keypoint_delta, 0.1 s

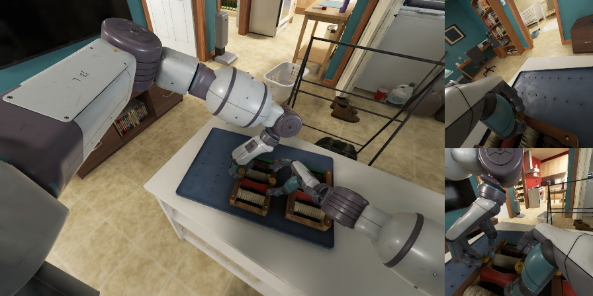R 189 614 375, -64 74 23, 26 -9 96, 82, tips 25 7 154, 33 110 155, 10 110 154. L 77 614 416, 0 100 0, 90 0 44, 18, tips 22 -39 153, 34 -78 155, 9 -77 155. Camera 1472, 0 76 65, 100 0 0

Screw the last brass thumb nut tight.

R500504500500501499500502499t496500500i500499500m499499501 L499499501505500505499500495t500503500i500496500m500496500
